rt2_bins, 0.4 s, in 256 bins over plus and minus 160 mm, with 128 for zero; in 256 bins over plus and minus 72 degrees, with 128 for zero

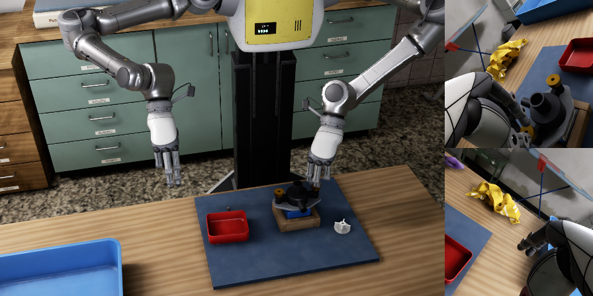R 576 -379 224, 0 0 -100, 100 0 0, 104, tips 9 -10 133, 26 112 135, 7 113 135, -11 43 72. L 598 4 148, 0 1 -100, -85 52 1, 7, tips 17 -39 134, 26 -62 135, 6 -62 136, -11 -43 72. Base. Camera 1642 -366 1061, -80 9 -59, 13 99 -3

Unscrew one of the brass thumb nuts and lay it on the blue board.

0 128 128 128 128 128 128 0 128 128 128 128 128 128 128 128 128 128 128 128 128 128 128 128 128 36 238 128 128 128 128 128 128 128 128 128 128 128 128 128 128 128
